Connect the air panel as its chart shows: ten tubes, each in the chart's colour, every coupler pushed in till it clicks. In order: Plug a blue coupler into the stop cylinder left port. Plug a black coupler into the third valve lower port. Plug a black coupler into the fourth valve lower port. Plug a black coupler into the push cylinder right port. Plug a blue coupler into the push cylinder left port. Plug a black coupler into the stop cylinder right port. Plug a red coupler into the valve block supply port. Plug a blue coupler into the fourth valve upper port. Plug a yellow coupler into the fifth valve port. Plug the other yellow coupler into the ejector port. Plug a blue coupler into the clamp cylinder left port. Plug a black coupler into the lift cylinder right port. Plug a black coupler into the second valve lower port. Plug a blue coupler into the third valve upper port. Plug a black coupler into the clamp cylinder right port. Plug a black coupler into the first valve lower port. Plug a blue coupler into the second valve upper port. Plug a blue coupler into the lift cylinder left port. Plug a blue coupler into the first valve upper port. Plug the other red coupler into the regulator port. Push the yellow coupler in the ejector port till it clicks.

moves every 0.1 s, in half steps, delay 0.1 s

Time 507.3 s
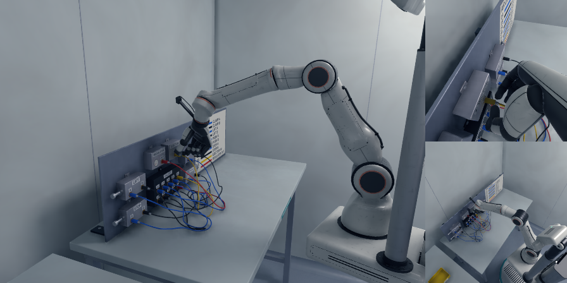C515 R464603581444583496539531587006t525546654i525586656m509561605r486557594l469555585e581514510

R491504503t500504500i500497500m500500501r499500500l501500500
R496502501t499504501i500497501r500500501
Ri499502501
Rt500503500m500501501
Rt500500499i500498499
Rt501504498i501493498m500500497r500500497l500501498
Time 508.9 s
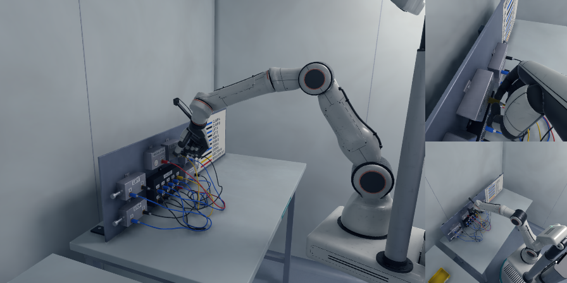C515 R462604581444582496539531587000t524553654i526581656m509561592r486558582l470558574e580515511

Rt502516492i503484491m500502498l500501499
R496494499m500502498r499502499l500501499
R494494499r499502499
R494494499
R492494499
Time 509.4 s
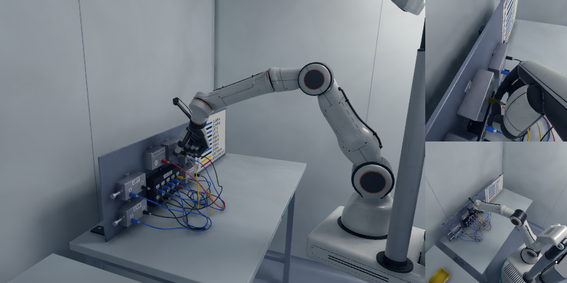C515 R462603581444583496540531586000t524554653i526581656m509564589r485561580l469560572e579515511

R492494499
R492494501
R490494500
R490494500
R487494502
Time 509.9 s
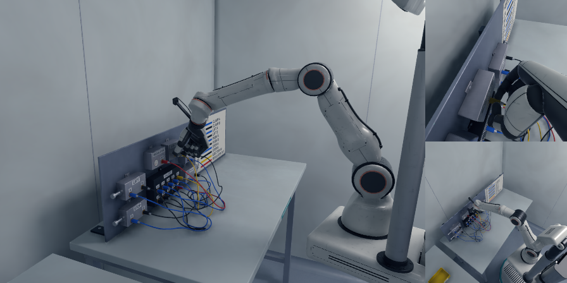C515 R461603581444582496540531586000t523554653i526581656m509564589r485561580l469560572e579515511

hold
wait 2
R494496501500498500500t502508497i501491496
R500498502500500500500t501500500i500499500
R500498500t500499500i500501500
R500498500t500499500i500501500
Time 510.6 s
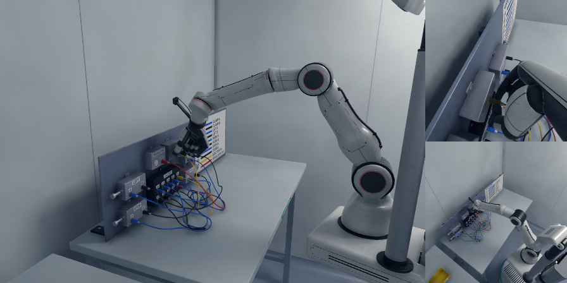C515 R461603582443582497540531586000t522553654i526583656m509564589r485561580l469560572e579515511

Rt500498499i500501499
R504498499t501497500i500502500
R511494498t501491502i499507500m500498506r500499502l501498504
R519486497t502493501i499507500m500497510r500497509l500498504
R532480493i499504500m500497511r500499507l501497508
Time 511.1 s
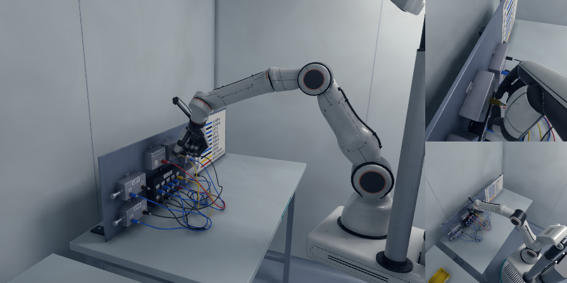C515 R462602581443582496540531586009t523545655i525589656m509562595r486559583l469558575e580514511

R541478489m500500509r500499504l500499505
R532484491t501499500m500501506r500500503l501500504
Rm500500503r500500503l501500502
Rm499500502r500500503l501500502
Rr500500503l500500502
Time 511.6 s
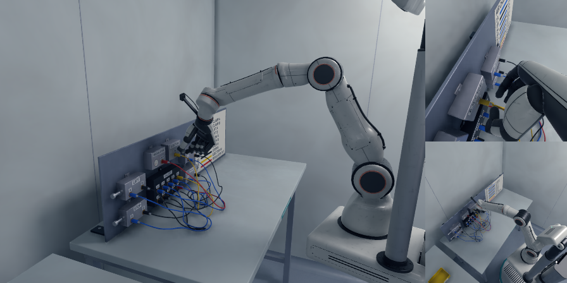C515 R468599580443582496540531586011t524543654i525591656m509561604r486558590l469556582e585511509

R507496497l500500502
R524484490r500499502
R546470480t500497500i500503500r500499502l501499501
R564456472t499491501i499508500l501499501
R573454468t498486506i498513505
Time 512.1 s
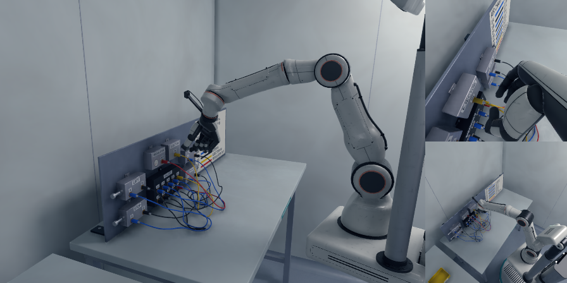C515 R476594576443582497540531586017t524540654i524594656m508561605r486557594l470556584e594507504

R575452466t497488509i497511508
R573452466i498507507
R564458470
R553468477
R531482487
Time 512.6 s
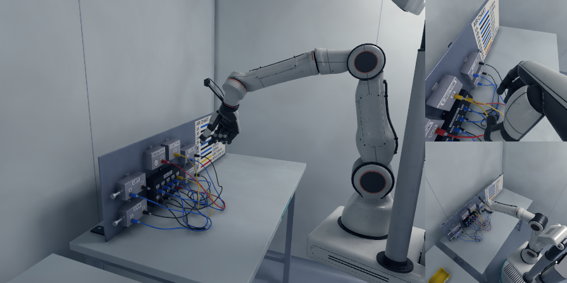C515 R494582568443582497540531586035t521528664i522606665m508561605r486557594l470555585e613501495

Rt500499500
hold
hold
hold
hold
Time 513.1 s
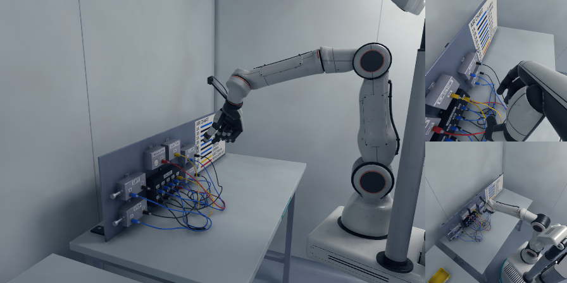C515 R495582567443582496540531586035t521527664i522606665m508561605r486557594l470555585e614501495

hold
hold
hold
hold
hold
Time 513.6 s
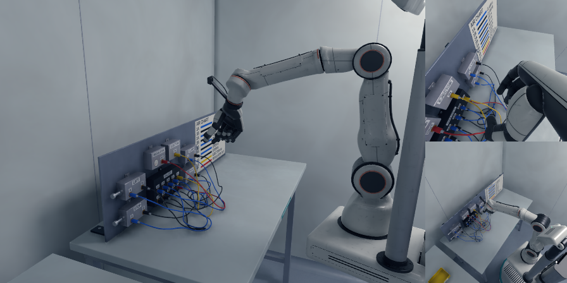C515 R495582567444582496540531586035t521527664i522606665m508561605r486557594l470555585e614501495

hold
hold
hold
hold
hold
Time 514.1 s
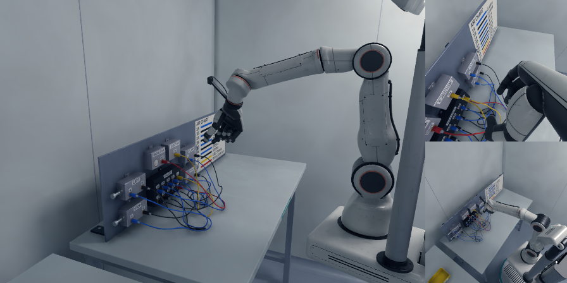C515 R495582567444582496540531586035t521527664i522606665m508561605r486557594l470555585e614501495

done
